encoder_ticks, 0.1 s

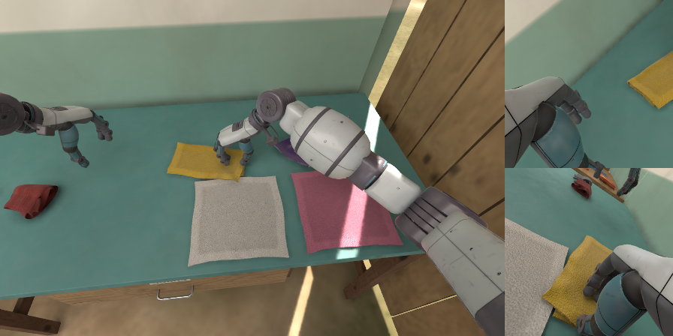R joints 63 27 -49 89 69 -69 -37, 714 -3 826, 1 2 -100, 22 98 2, 33, tips 22 32 153, 30 84 155, 6 85 154. L joints 49 61 -27 108 59 -65 12, 699 383 944, 0 -1 -100, -95 30 0, 81, tips 21 -8 153, 29 -109 155, 6 -109 155. Torso joints 493. Base. Head -6 52. Camera 183 -8 1452, 62 -6 -78, -10 -99 0
2770,2352,1492,3064,2836,1262,1629,33,22,32,153,30,84,155,6,85,154,2602,2740,1745,3273,2722,1313,2188,81,21,-8,153,29,-109,155,6,-109,155,493,0,0,2048,1982,2636

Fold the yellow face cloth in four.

2769,2351,1491,3061,2835,1263,1627,34,22,31,153,30,84,154,6,86,154,2603,2740,1745,3273,2722,1312,2187,81,21,-7,153,29,-109,155,6,-109,155,493,0,0,2048,1983,2635
